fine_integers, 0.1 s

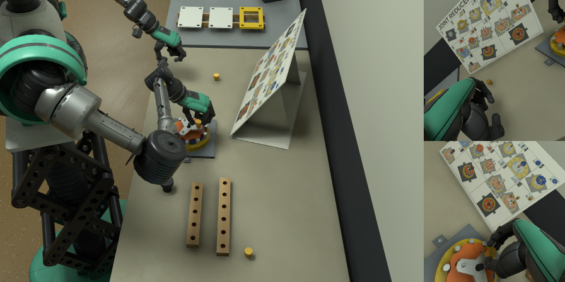R 410 -43 81, 3 -1 -100, 99 -12 3, 18, tips 15 28 124, 24 61 125, 6 62 125, -10 42 56, -22 41 51. L 396 258 100, 1 0 -100, -94 34 -1, 11, tips 17 -28 106, 17 -66 108, 6 -44 74, -10 -40 66, -21 -39 59. Base. Camera 141 -1041 1051, 21 67 -72, 95 -30 0
41049,-4276,8066,23288,20622,201,1823,1518,2790,12421,2378,6070,12487,617,6156,12502,-970,4172,5598,-2172,4150,5100,39575,25818,9983,-18069,25666,-105,1111,1713,-2841,10605,1750,-6554,10766,615,-4350,7409,-989,-4030,6584,-2091,-3947,5923,0,0,0

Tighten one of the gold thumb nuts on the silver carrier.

41002,-4267,8037,17969,25549,242,2505,1506,2434,12421,2374,6351,12491,621,6444,12511,-981,4165,5579,-2133,4144,5123,39592,25800,9959,-18068,25668,-94,1106,1804,-2826,10627,1753,-6581,10749,612,-4371,7357,-994,-4034,6564,-2107,-3911,5921,-3,3,1
